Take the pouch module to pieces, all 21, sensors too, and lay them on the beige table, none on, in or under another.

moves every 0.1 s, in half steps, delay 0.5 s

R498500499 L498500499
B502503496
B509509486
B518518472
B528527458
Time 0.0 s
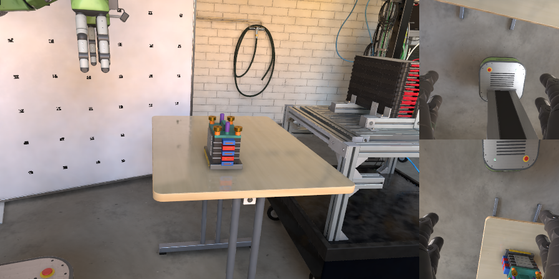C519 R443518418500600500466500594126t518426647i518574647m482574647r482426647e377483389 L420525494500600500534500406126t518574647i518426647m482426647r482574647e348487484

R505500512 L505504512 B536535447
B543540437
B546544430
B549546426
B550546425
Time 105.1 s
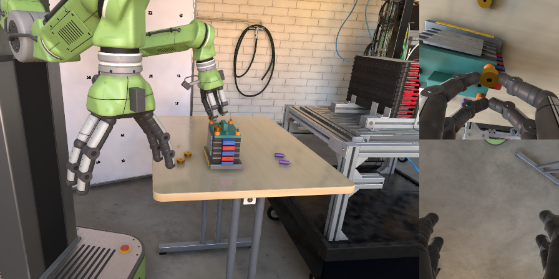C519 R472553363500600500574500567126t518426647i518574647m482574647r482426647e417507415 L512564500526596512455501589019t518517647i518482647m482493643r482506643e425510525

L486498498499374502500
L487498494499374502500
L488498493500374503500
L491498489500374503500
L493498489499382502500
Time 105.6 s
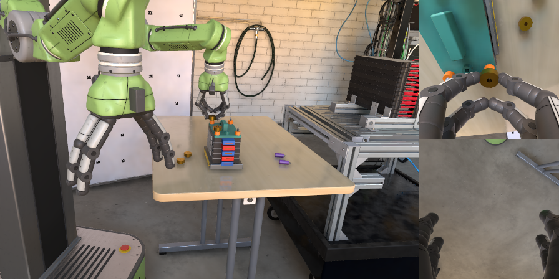C519 R472553363500600500574500567126t518426647i518574647m482574647r482426647e417507415 L508564502500596528400501498019t518517647i518482647m482493643r482507643e437502519

L495498493500422500500
hold
hold
hold
Lt500495498i500507498m500501500r500499500
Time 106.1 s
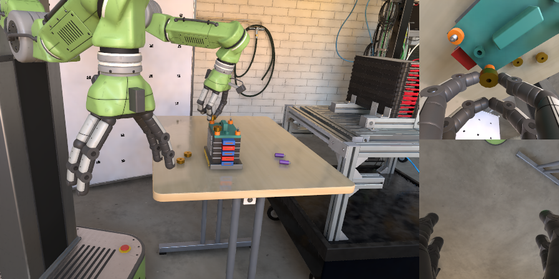C519 R472553363500600500574500567126t518426647i518574647m482574647r482426647e417507415 L505564500474596512458500409019t518517647i518482647m482493643r482507643e449491517

Lt500501500i500501500m500501500r500499500
Li500499500m500499500r500501500
L499498502500508500500t500502500i500499500m500498500r500502500
L500500506498550499500t500502500i500498500m500497500r500503500
L502500510498594499500t500503500i500497500m500497500r500503500
L505500512500620500500t500505500i500494500m500489502r500511502
L507500511500626500500i500496500m500488503r500513503
L509498508500626500500i500499500m500489503r500512503
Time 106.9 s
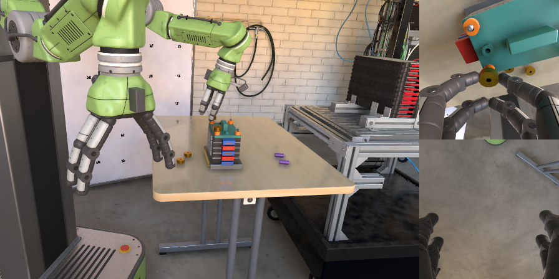C519 R472553363500600500574500567126t518426647i518574647m482574647r482426647e417507415 L504564499472596506480500402022t518518647i518480647m482493643r482507643e450488518

L509498505500626500500t501501500m500493502
L510500503500626500500m500496501r500504501
L510502501500626500500
L510500498500628500500
L509500495500626500500m500499500
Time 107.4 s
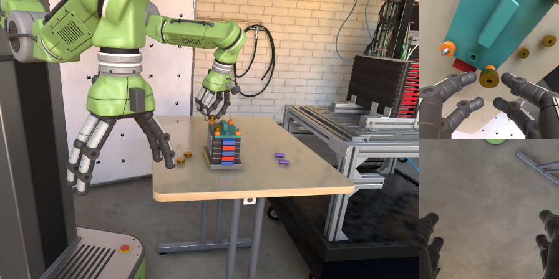C519 R472553363500600500574500567126t518426647i518574647m482574647r482426647e417507415 L506564501484596523417500444032t518523647i518475647m482483645r482516645e446493517

L508500494498626499500
L506500490498628499500
L502498488500628497500
L499498489501628498500
L496500489500626500500
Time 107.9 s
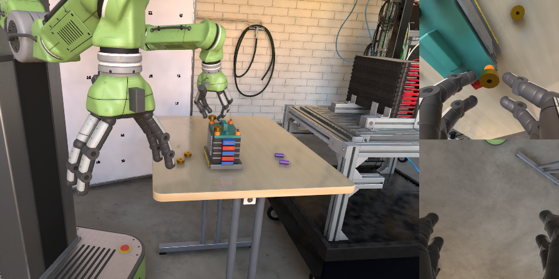C519 R472553363500600500574500567126t518426647i518574647m482574647r482426647e417507415 L510564501514596524414500550033t519524647i518476647m482476647r482524647e433503521

L495500491500626500500
L492498491498628499500
L491498492498626499500
L488500495500628500500
L487500497500628500500
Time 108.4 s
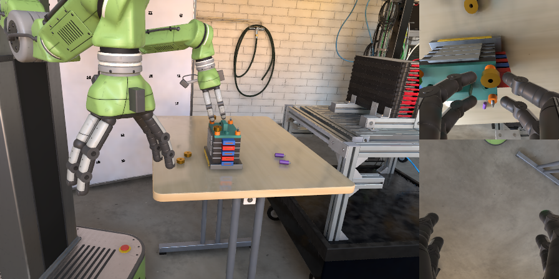C519 R472553363500600500574500567126t518426647i518574647m482574647r482426647e417507415 L512564498528596498508500600033t519524647i518476647m482476647r482524647e422508527

L486498501500626500500
L485500503500626500500
L488498505500626500500
L488498508500618500500
L492498506500576500500
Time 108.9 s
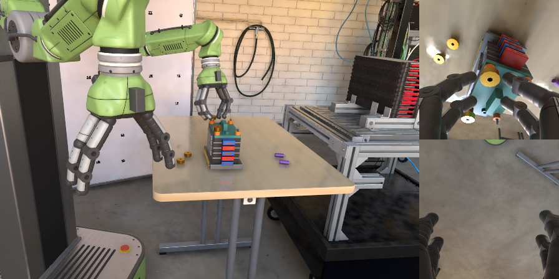C519 R472553363500600500574500567126t518426647i518574647m482574647r482426647e417507415 L509564495510596474593500537033t519524647i518476647m482476647r482524647e428510527

L496498502500530500500
hold
hold
Lt500496500i500504500m500503500r500497500
Lt500494500i500506500m500505500r500495500
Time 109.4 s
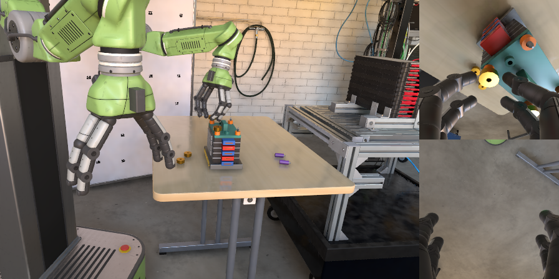C519 R472553363500600500574500567126t518426647i518574647m482574647r482426647e417507415 L506564495481596479574500433033t519524647i518476647m482476647r482524647e442508524

L499500502m500505500r500495500
Lt500494500i500506500m500505500r500495500
Lt500498500i500501500m500505500r500495500
L499498502500492500500t500496499i500506498m500504499r500496499
L501500498500450500500t500493496i500512495m500509496r500491496
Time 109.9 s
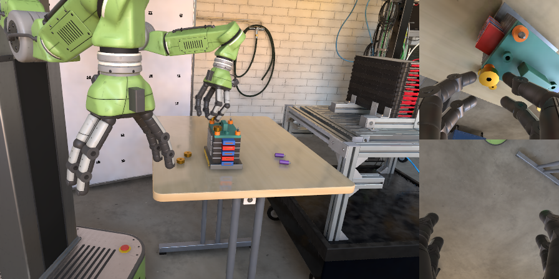C519 R471553363500600500574500567126t518426647i518574647m482574647r482426647e417507415 L505564496478596482565500424031t519524647i518476647m482476647r482524647e444508523

L507500495500404500500t500488495i500518493m500513494r500487494
L508500496500380500500
L510498498498376499500t500488496i500517494
L512498502500374500500
L510498503500374500500m500503499
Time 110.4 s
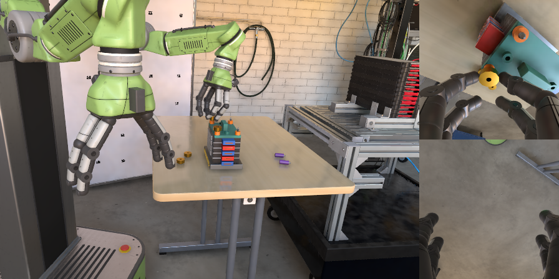C519 R472553363500600500574500567126t518426647i518574647m482574647r482426647e417507415 L505564496478596482566500425023t519519647i518480648m482483647r482516647e443508524

L510498506500374500500
L508498509501374498500
L504498511501374498500
L503500513500372500500
L500500513500374500500
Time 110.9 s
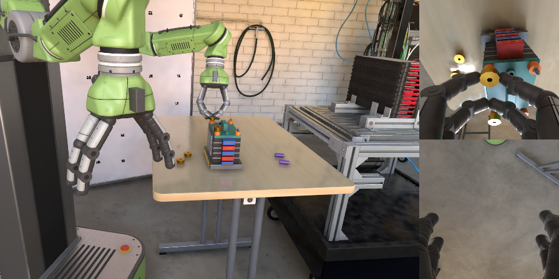C519 R471553363500600500574500567126t518426647i518574647m482574647r482426647e417507415 L509564494503596472599500513020t519518647i518482647m482493642r482506642e431509527

L497498513500374500500
L494498513502374501500
L493500512502372501500
L489498509502372501500
L486498507500374500500
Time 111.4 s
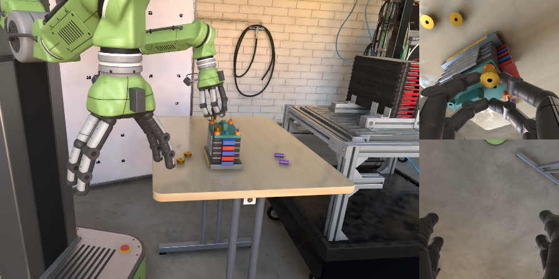C519 R472553363500600500574500567126t518426647i518574647m482574647r482426647e417507415 L512564497527596491531500595020t518518647i518482647m482493642r482506642e422508527

L485498506500374500500
L485498503500374500500
L484498500500374503500
L484496497499374502500
L487494494499374502500
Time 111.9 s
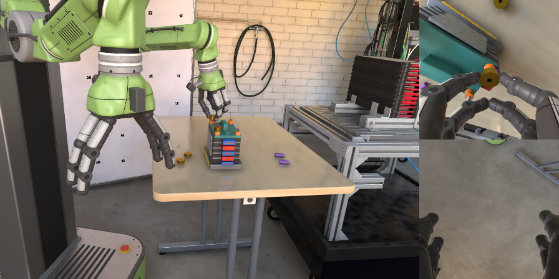C519 R472553363500600500574500567126t518426647i518574647m482574647r482426647e417507415 L511564501520596521427500569020t518518647i518482647m482493642r482506642e430503523

L488494493500372500500
L491490489500372500500
L492490491500382500500
L495492493499424502500
hold
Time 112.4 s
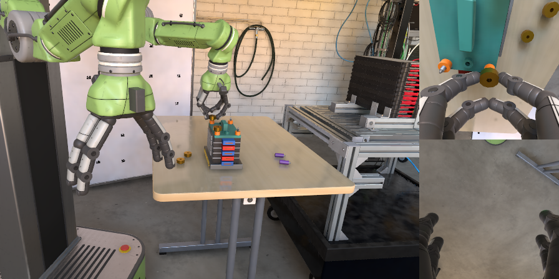C519 R472553363500600500574500567126t518426647i518574647m482574647r482426647e417507415 L507564502491596527406500466020t519518647i518482647m482493642r482506642e443494517

L499498502500494500500
hold
L499498502
hold
L499492502
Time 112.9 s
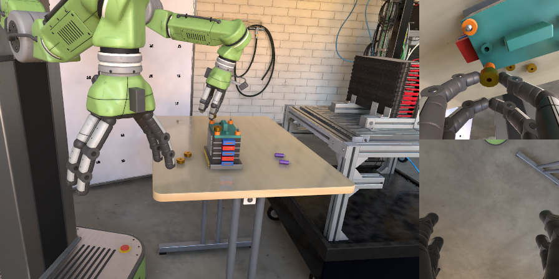C519 R472553363500600500574500567126t518426647i518574647m482574647r482426647e417507415 L504563499472596507478500402020t519518647i518482647m482493642r482506642e450487519

L496484499500506500500
L486474491500524500500
L475470479500548500500
L465480468500576500500
L461496462500596500500
L463514464500606500500
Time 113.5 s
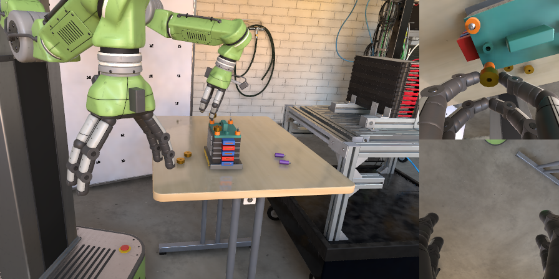C519 R472553363500600500574500567126t518426647i518574647m482574647r482426647e417507415 L504562499472596506480500402020t519518647i518482647m482493642r482506642e450487519

L470522467499608502500
L475528471499608502500
L479528472500606500500
L481530473500606500500
L482530472500608500500
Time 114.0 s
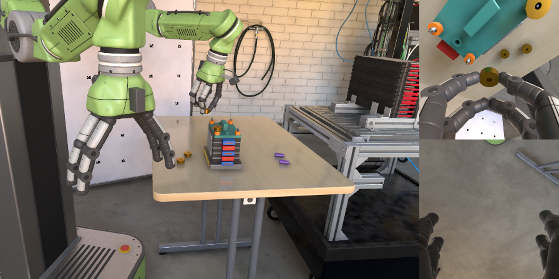C519 R472553363500600500574500567126t518426647i518574647m482574647r482426647e417507415 L499558493479596519436501423020t519518647i518482647m482493642r482506642e443490516

L483532470499608502500
L483532467499608502500
L483534467498608499500
L481534466498608499500
L476534464498608499500
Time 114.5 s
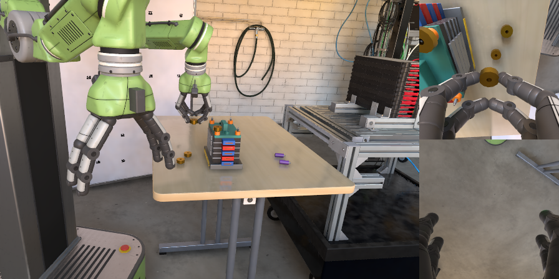C519 R472553363500600500574500567126t518426647i518574647m482574647r482426647e417507415 L493564485503596529400500508020t519518647i518482647m482493642r482506642e432500516

L472534461499608502500
L471536460499608502500
L469540459497608500500
L467548459498608499500
L465556460498602499500
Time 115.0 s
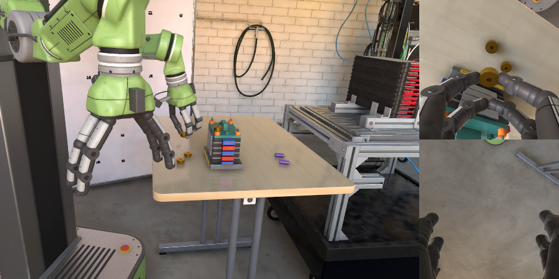C519 R472553363500600500574500567126t518426647i518574647m482574647r482426647e417507415 L490573476525596515449500586020t519518647i518482647m482493642r482506642e422510523

L473552470497576500500
L484544484497550500500
L493530496499524502500
L497518500
hold
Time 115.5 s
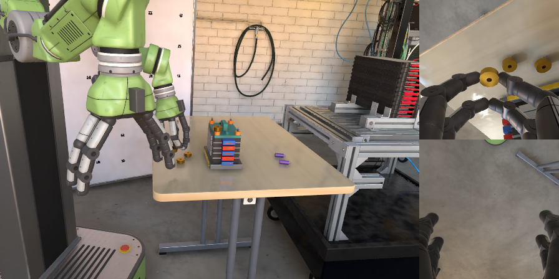C519 R472553363500600500574500567126t518426647i518574647m482574647r482426647e417507415 L483584464526596489541499591020t519518647i518482647m482493642r482506642e416516529

hold
hold
Lt500491496i500512495r500498499
Lt500497499i500504499m500501500r500499500
Lt500501500i500499500m500499500r500501500
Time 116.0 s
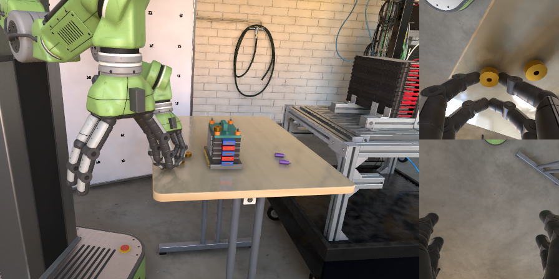C519 R472553363500600500574500567126t518426647i518574647m482574647r482426647e417507415 L479594460519596479574500567020t519518647i518482647m482493642r482506642e416519529

Lt500502500i500499500r500501500
L499490502t500502500i500499500m500498500r500502500
L499478502501504498500t500502500i500498500m500497500r500503500
L504452501498520499500t500505500i500495500m500492501r500508501
L513432503500542500500t500505500i500495500m500487503r500512503
L529422506500568500500m500487504r500513504
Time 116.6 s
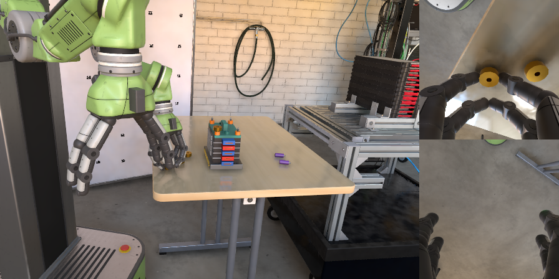C519 R472553363500600500574500567126t518426647i518574647m482574647r482426647e417507415 L479594460519596479574500568022t519518647i518481647m482493642r482507642e417519529

L540424508500590500500m500490503r500510503
L546432510500600500500
L545438512500602500500m500497501r500503501
L545440514500602500500
L547442516500604500500r500502500
